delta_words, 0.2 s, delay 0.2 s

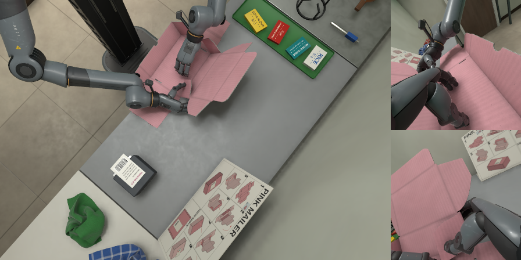R -21 967 287, 67 41 62, 65 9 -76, 65, tips 16 9 124, 27 90 125, 6 92 125, -16 89 121. L -39 993 429, 1 100 -1, 46 0 89, 70, tips 17 -2 124, 27 -89 125, 6 -89 124, -16 -90 121. Base. Camera 1011, 1 99 13, 100 -1 0

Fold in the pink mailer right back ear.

R right 9 up 2 away 1 tipnear 1 close 7t501504500i500498500m500498500r500496500 L left 3 down 9 away 4 cw 1 close 16t500494500i500502500m500501500r500500500 B500500500
